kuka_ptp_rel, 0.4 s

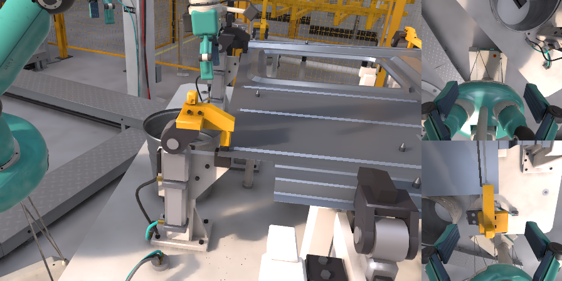R joints 19 23 53 -22 90 22, 490 -490 553, 9 -9 -99, -71 -71 0, 96. L joints -42 35 60 -15 98 42, 438 -34 590, 0 0 -100, 0 -100 0, 96. Torso joints 541. Camera 0 -1111 799, 55 69 -46, 79 -61 4

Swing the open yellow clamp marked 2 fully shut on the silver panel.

R: PTP_REL {A1 -1.66, A2 -3.74, A3 2.21, A4 -0.90, A5 -0.08, A6 1.00}
